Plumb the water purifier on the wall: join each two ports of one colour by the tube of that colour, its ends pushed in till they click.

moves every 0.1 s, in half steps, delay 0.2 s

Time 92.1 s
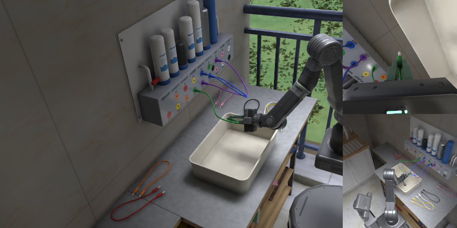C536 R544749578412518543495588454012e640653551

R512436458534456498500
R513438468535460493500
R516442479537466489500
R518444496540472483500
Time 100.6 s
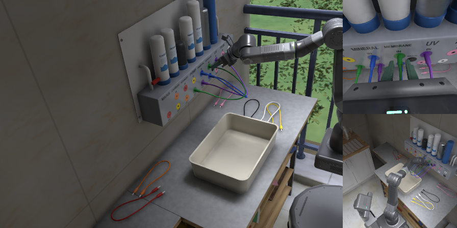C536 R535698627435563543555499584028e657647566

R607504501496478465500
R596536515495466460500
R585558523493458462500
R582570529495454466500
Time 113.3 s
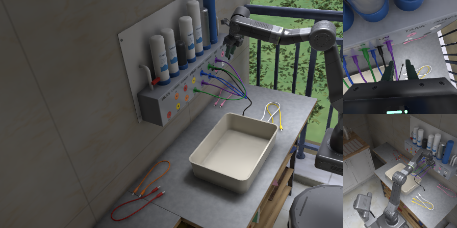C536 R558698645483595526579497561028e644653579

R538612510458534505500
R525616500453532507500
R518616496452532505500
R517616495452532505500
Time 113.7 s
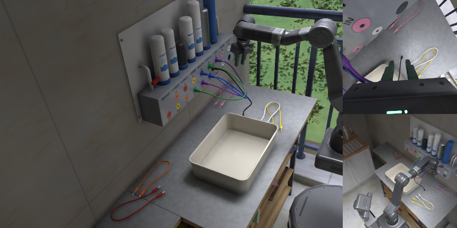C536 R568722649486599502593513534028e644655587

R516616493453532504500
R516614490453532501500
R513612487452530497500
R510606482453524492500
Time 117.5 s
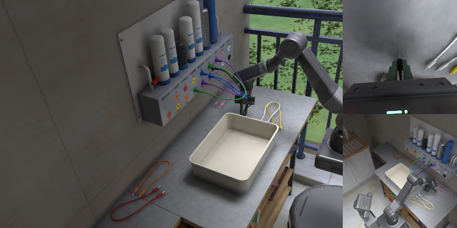C536 R568792632482590461597508475012e623674605

R504410513504486513500
R508396523511474523500
R517392537524460533500
R524396547536450540500
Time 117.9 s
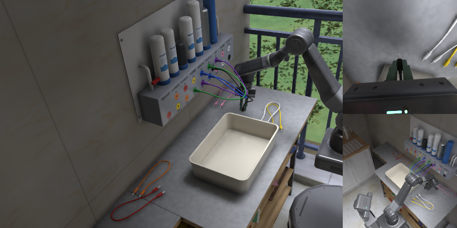C536 R569774635478590463597518487012e632666600

R529396550551452537500
R532392550561458530500
R533386548566460525500
R532386550571460520500
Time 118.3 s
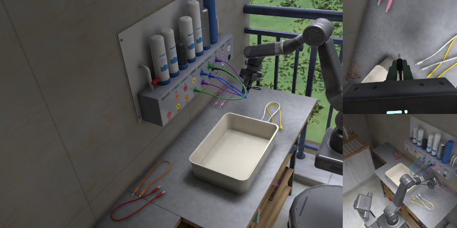C536 R575751646463592486586540532012e649654590

R525386554575460516500
R515386555576462515500
R492404561569470513500
R468430565558478513500
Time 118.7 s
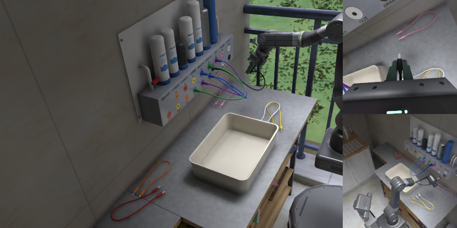C536 R580726658449583523565520573012e665647576

R450468557537488509500
R447498543516496504500
R454512531
R469512519501500501500
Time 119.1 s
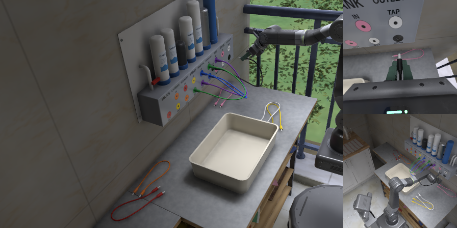C536 R571717670441571540556500583012e662648578

R486504508
hold
hold
R503500497
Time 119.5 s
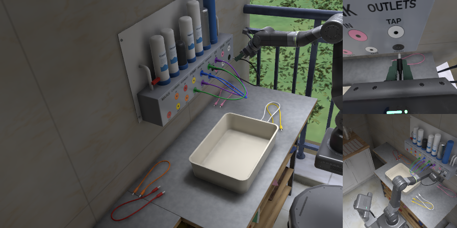C536 R567719673441570540556500583012e658649581

hold
hold
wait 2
R490498507
R479496513500498500500
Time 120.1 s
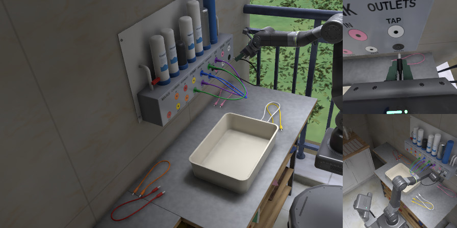C536 R567719673441570540556500583012e658649581

R479498513
R486498508
R490498507501500501500
R490496507
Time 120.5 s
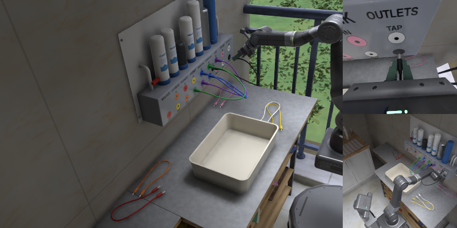C536 R563719676441570539556500583012e654651584

R490498507501500501500
R490498507
R490498507
hold
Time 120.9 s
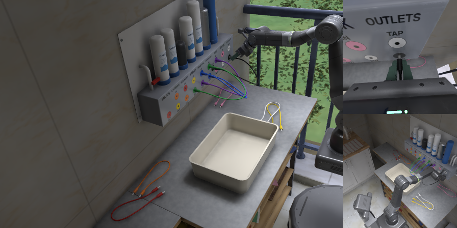C536 R561719677441570539555500583012e653651586

hold
hold
R489496508503500503500
R480496514503500506500
R474496517504500507500
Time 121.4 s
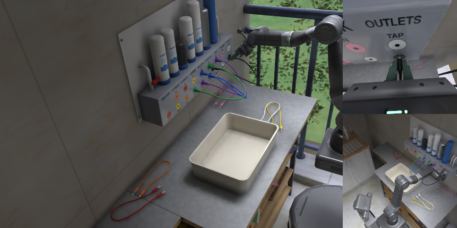C536 R561719677440570539555500583012e652652586

R469496519506500509500
R472496520
R474496517
hold
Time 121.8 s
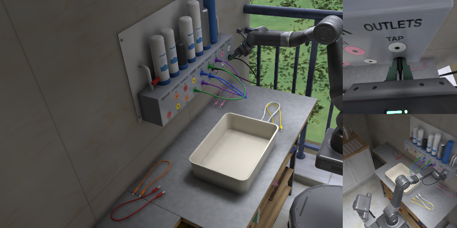C536 R559719678440569539555501583012e651652587

hold
R490496507503500503500
R504496499501500499500
R510498496
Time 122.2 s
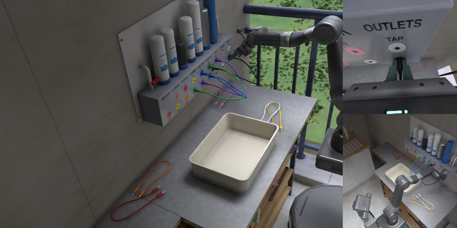C536 R559719678440569539555501583012e651653587

hold
R507498496
hold
hold
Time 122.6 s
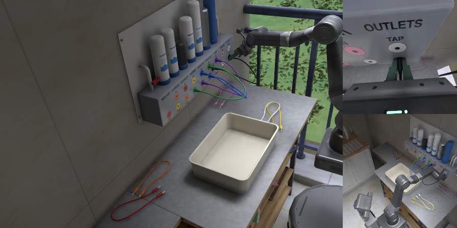C536 R559719678440569540555500583012e652652586

R506498497499500499516
R503498500
hold
R503498500
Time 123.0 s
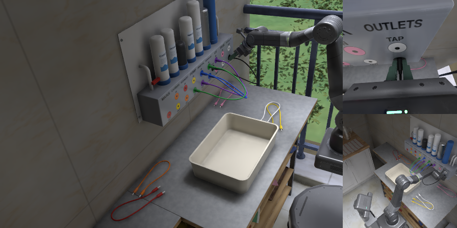C536 R559719678440570539555500583012e652652586

hold
hold
hold
hold
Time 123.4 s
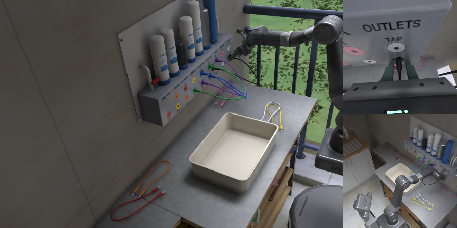C536 R560719678440570539555500583028e652652587

hold
hold
R501496496
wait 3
R527474488
R557452478504500499500
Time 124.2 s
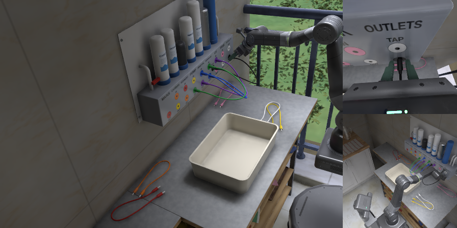C536 R559718678440570539555500583028e652652586

R589454482510496496500
R609482494514490492500
R612526497513480485500
R602566487507470479500
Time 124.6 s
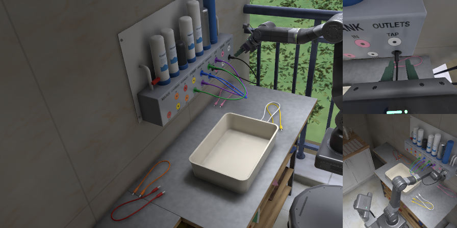C536 R574711675441569542553495584028e665647578

R581592468500460475500
R564602448493452473500
R546604430490444476500
R533604417489438480500
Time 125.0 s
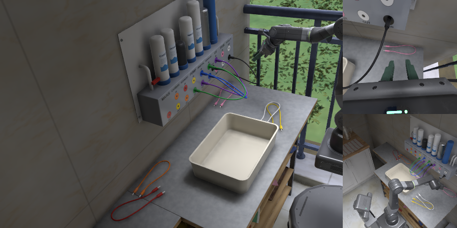C536 R594726670443577529528485595028e669646578

R524602410487434484500
R516596405489430489500
R512594401492428491500
R511592400493428493500
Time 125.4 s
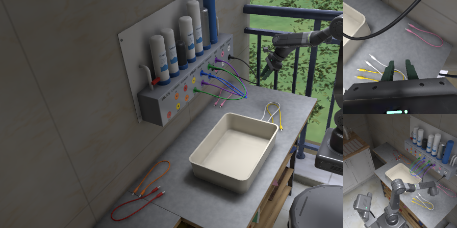C536 R601749652448585496480492598028e665648585

R509588407494432494500
R506582415494440497500
R501574432494458500500
R496564450497474500500
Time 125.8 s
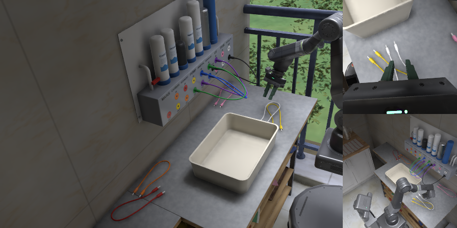C536 R603770631462587468433498574028e655653593

R495550469500488500500
R495536480500496500500
R497518491
R500504497
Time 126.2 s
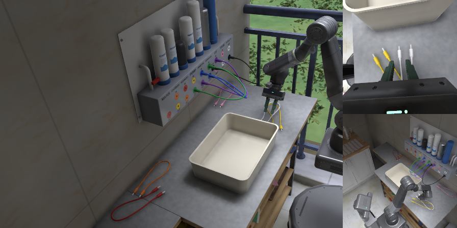C536 R602783621468586460421500561028e647657597

hold
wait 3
R500500500
hold
hold
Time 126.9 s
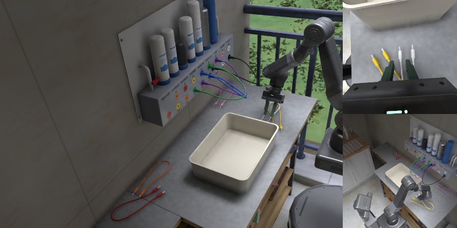C536 R601784621468586460421500561028e647657598

hold
R489522486504500496500
R478544474510502493500
R479546473509502494500
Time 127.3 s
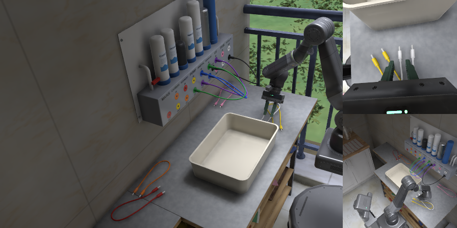C536 R600786620470587461421500561028e645658598

R489536480
R494524489
R496516493
R499508496
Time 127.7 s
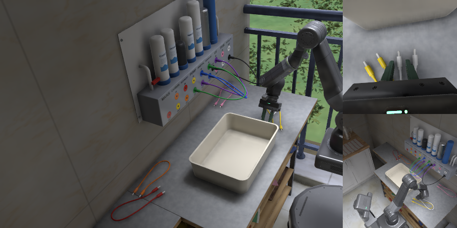C536 R597795616472589464422500562028e639661598

R500504497
hold
hold
hold
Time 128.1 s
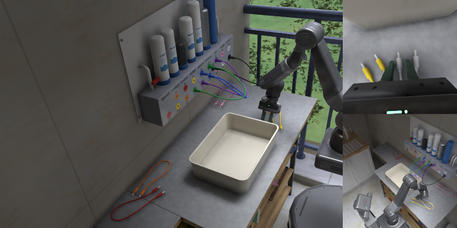C536 R596797615471589464422500562028e637662599

R501498499500500500472
hold
hold
hold
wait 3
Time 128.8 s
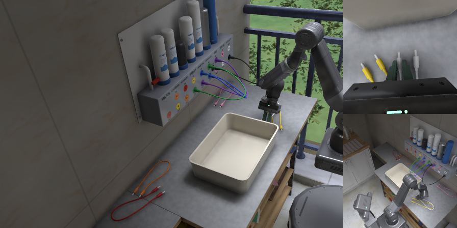C536 R596796615472589464422500562012e637662599

hold
R500468500
R500434500499504499500
R507406501494514497500
R516388504490524493500
R527378510487538487500
